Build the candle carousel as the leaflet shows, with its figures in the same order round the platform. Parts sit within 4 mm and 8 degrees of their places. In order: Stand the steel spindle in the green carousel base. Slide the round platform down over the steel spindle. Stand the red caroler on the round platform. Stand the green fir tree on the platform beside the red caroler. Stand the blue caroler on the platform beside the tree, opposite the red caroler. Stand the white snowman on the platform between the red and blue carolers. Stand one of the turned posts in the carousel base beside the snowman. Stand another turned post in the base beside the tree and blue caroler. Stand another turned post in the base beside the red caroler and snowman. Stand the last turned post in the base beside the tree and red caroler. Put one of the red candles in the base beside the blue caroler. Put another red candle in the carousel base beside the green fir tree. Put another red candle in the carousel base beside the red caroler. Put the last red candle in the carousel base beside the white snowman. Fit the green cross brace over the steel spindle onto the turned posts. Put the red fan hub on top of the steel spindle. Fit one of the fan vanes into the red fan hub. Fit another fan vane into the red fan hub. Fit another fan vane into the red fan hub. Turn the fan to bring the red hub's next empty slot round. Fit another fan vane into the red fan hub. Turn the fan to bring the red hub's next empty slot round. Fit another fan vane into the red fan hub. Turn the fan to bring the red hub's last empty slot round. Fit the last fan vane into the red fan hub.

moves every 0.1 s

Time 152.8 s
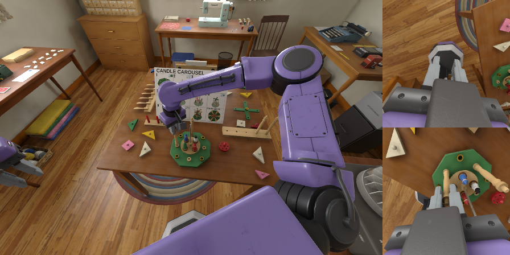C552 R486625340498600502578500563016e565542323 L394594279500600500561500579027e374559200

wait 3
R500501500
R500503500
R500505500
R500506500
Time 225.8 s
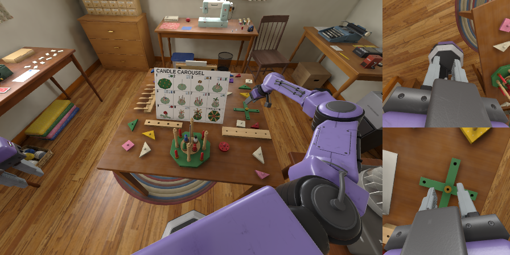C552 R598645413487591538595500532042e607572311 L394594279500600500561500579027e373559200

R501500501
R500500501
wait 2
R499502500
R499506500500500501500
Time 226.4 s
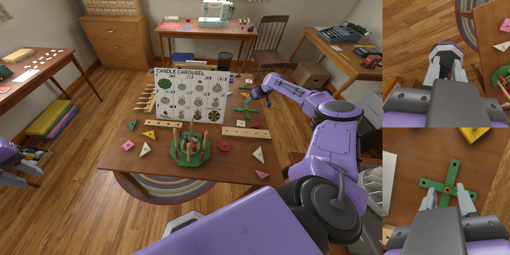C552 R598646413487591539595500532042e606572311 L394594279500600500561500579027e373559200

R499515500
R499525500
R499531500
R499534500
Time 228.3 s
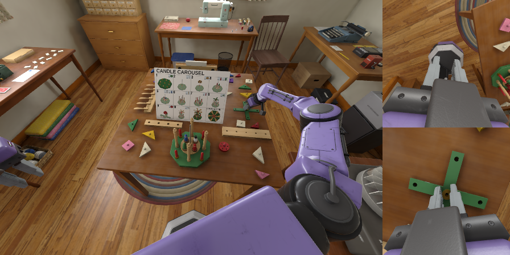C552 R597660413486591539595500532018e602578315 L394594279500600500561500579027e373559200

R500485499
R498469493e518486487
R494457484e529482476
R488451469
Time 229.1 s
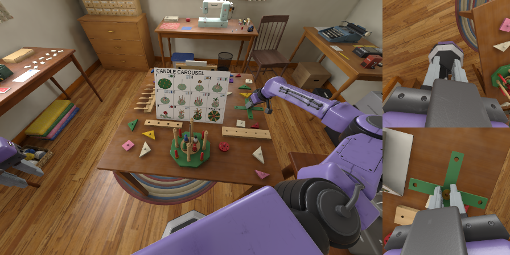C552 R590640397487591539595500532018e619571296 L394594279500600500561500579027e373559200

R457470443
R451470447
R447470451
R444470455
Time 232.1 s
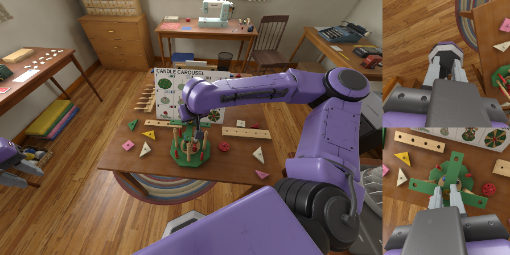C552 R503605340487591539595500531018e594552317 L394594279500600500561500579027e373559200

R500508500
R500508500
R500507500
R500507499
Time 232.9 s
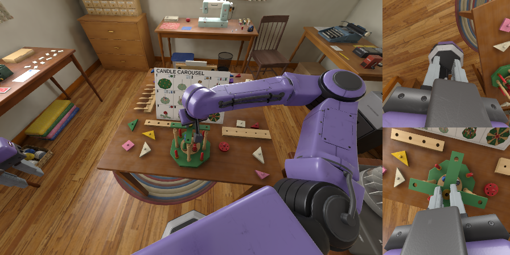C552 R503610340487591539595500531018e593554318 L394594279500600500561500579027e374559200

R501508500e502506501
R501508500e502506501
R501508500e502506501
R500507500e501504501
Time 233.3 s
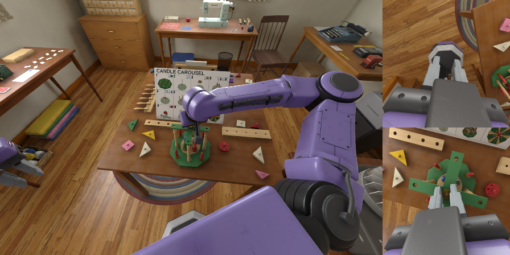C552 R503613340487591539595500531018e594555318 L394594279500600500561500579027e374559200

R500507500e501503501
R500507499e501503501
R500508499e501503501
R500508499e501503501
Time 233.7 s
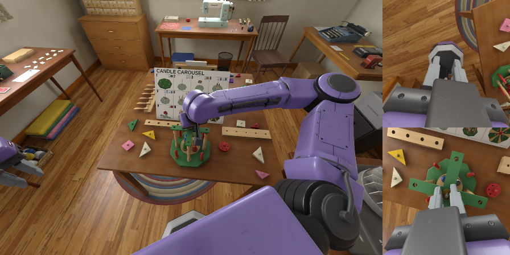C552 R503615340487591539595500531018e593556319 L394594279500600500561500579027e374559200

R500508500e500503501
R500507500e500503501
R500507500e500504501
R500506500
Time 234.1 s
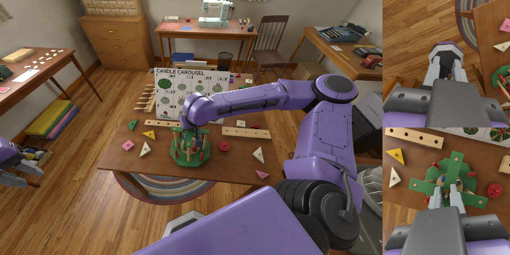C552 R503617340487591539595500531018e593557319 L394594279500600500561500579027e374559200

R500505500
hold
R500503500
R500500500
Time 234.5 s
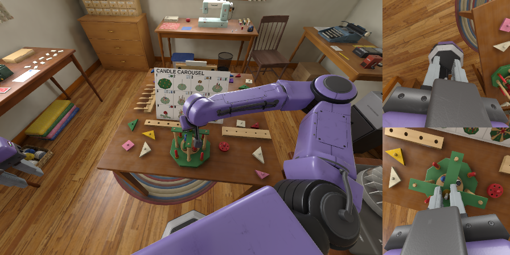C552 R503618340487591540595500531018e593558319 L394594279500600500561500579027e373559200

hold
hold
hold
hold
hold
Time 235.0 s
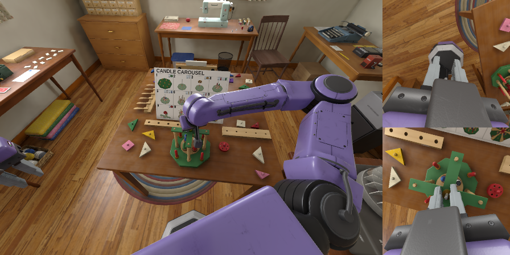C552 R503618340487591540595500531018e593558319 L394594279500600500561500579027e374559200

R500500500500500500514
hold
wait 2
R500498500
R500492500
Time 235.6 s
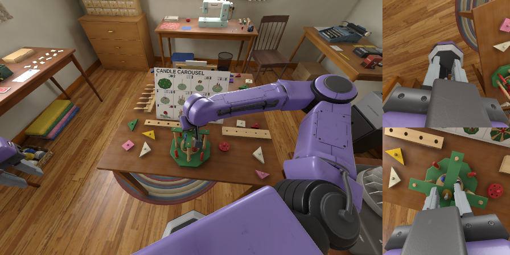C552 R503618340487591540595500531032e593557319 L394594279500600500561500579027e374559200

R502484500499500500500
R508473500496500499500
R518467500493500498500
R535467501491500497500
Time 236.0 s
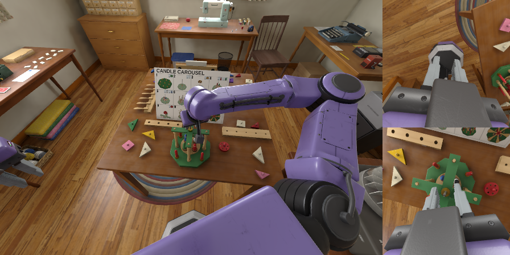C552 R505611340488592537595500531032e595555317 L394594279500600500561500579027e374559200

R550473502490499497500
R563484503491499497500
R569495504491499497500
R571506504491500496500
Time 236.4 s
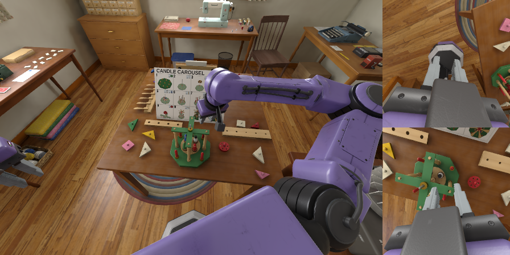C552 R522605340490596528595501532032e609558307 L394594279500600500561500579027e373559200

R569517503490500496500
R563531503489500496500
R554544502489500496500
R540557500489500495500
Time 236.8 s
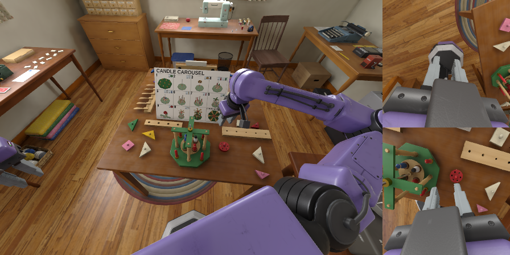C552 R542612342493598517595501532032e620567295 L394594279500600500561500579027e373559200

R526565499490500495540
R514569498490500496540
R506567498491500497540
R503561497493499497510
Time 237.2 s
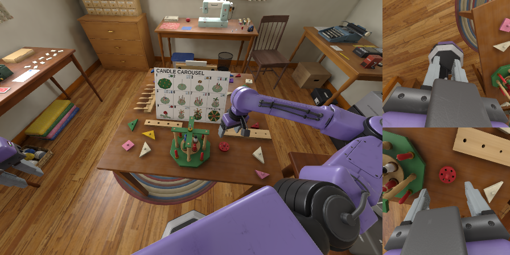C552 R548633341497600506595501532072e621570294 L394594279500600500561500579027e374559200

R502550498495499498500
R501537498496500498500
R500524499
hold
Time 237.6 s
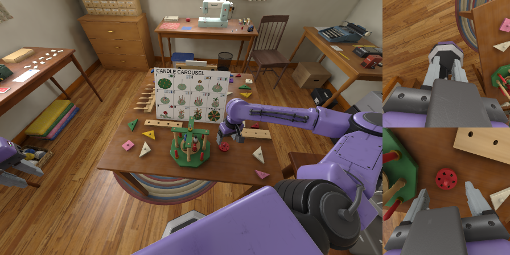C552 R548646341500600500595500532074e618570298 L394594279500600500561500579027e373559200

hold
hold
hold
R500504500
R500509500e500505500 Le500499500
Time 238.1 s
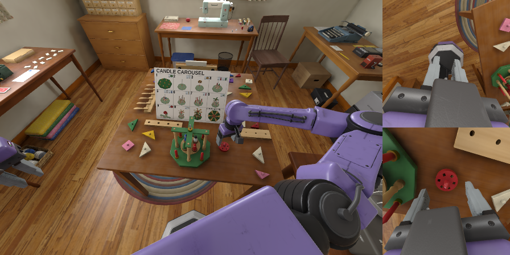C552 R548648341500600500595500532074e618570299 L394594279500600500561500579027e373559200

R501519499
R501527499
R501531500
R500531500
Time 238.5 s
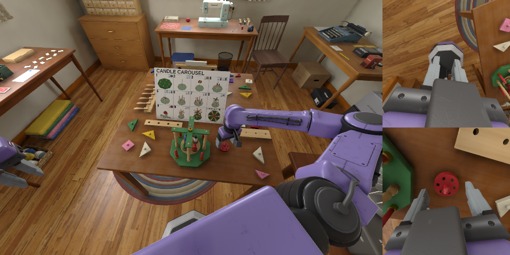C552 R549655341500600500595500532074e617572300 L394594279500600500561500579027e373559200

R500525500
R500518499
R500510499
R500505500
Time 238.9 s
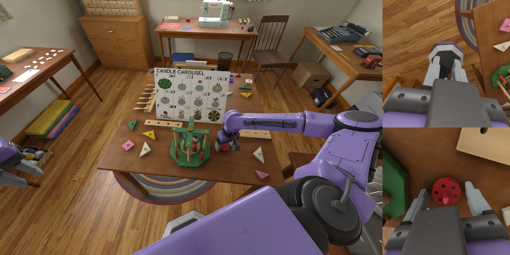C552 R549661340500600500595500532074e615573302 L394594279500600500561500579027e374559200

hold
hold
hold
R500500500500499500473
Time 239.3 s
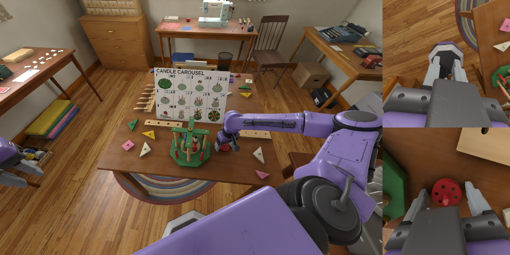C552 R549662341500600500595500532074e615573302 L394594279500600500561500579027e374559200

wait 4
R500500500500500500491
hold
hold
R500494500
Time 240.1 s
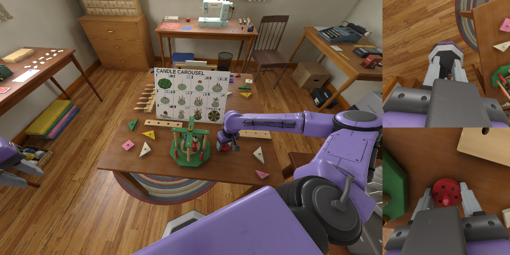C552 R549662341500600500594500533054e615573302 L394594279500600500561500579027e374559200

R500486499
R500471500
R500456500500501500500
R500443500
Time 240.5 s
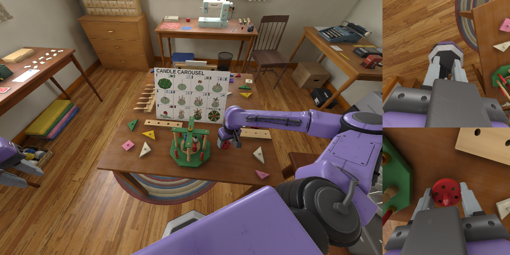C552 R549655340500600500595500533054e617572300 L394594279500600500561500579027e374559200

R500435499500501500500
R500430499
R499428499
R492428499499501500500
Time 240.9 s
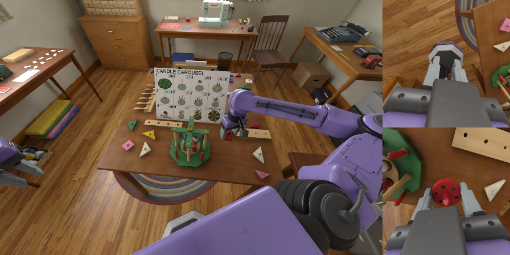C552 R548631340499600501595500532054e620570296 L394594279500600500561500579027e373559200

R483431499
R468440498
R454449497500501499500e471473533
R442461496e461470539
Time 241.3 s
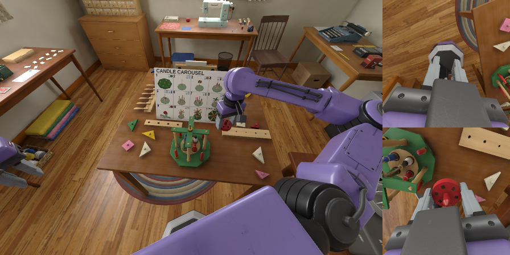C552 R539613340500600501595500530054e615563301 L394594279500600500561500579027e373559200

R434472496500501500500e454470540
R431482495e447472539
R430488495500501501500e446475535
R436493495
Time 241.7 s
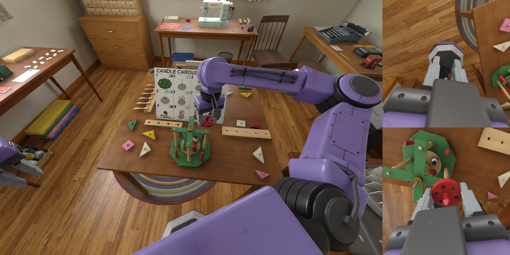C552 R518607339500600500596499530054e600554314 L394594279500600500561500579027e374559200

R445495496
R459497497
R471498498
R484499499
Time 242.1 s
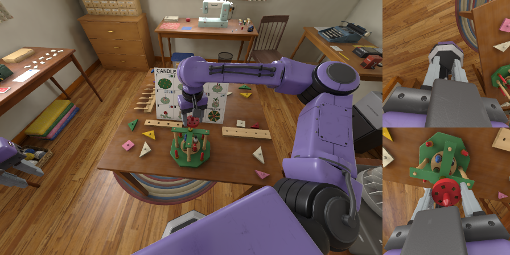C552 R505606338500600501596500529054e588550320 L394594279500600500561500579027e374559200

hold
hold
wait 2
R500501500
R499503500499501500500
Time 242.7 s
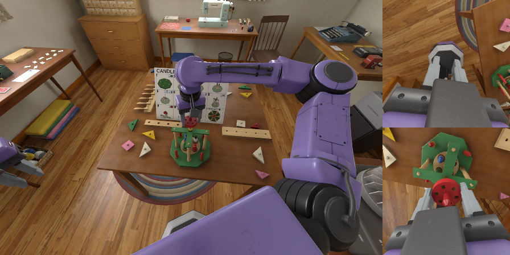C552 R503606338499600501596500529054e586549320 L394594279500600500561500579027e374559200

R499505500
R499506501
R500506501499501500500
R500506500
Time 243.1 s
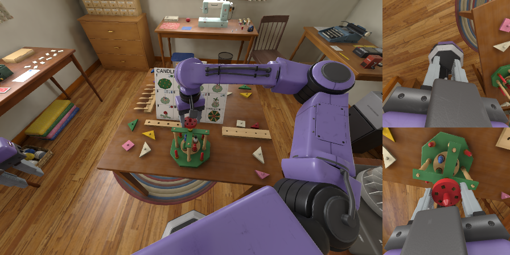C552 R503608338500600499596501528054e585550321 L394594279500600500561500579027e374559200

R500507500
R500507500
R500507500
R500507500e501505501
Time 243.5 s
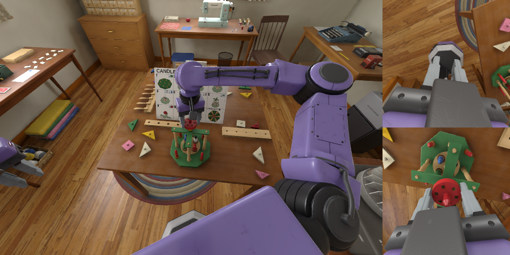C552 R503610338500600499596501528054e585550321 L394594279500600500561500579027e374559200

R500507500e501508502
R500506500e501505501
R500506500e501504501
R500506500
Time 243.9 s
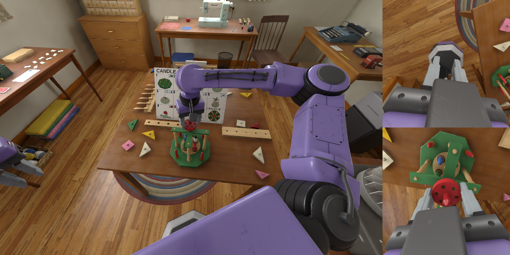C552 R503612338500600499596501528054e585552321 L394594279500600500561500579027e374559200

R500505499
hold
hold
hold
R500500501
